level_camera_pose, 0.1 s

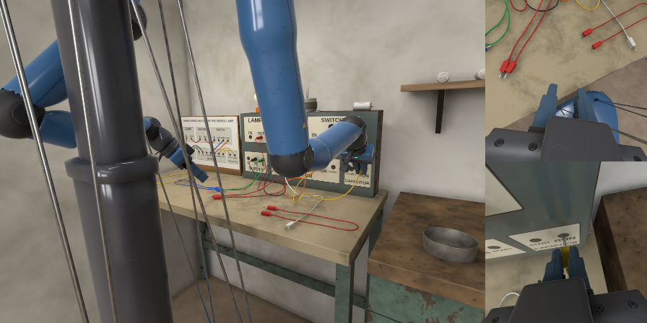R 413 256 930, 40 74 54, 81 0 -59, 12. L -145 232 855, 63 75 21, 31 0 -95, 27. Base. Camera 373, -1 22 98, 100 5 0
R603564483540574554581500441012 L464558464563575521531500405027 B500500500

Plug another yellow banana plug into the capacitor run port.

R605564485540574554581500441000
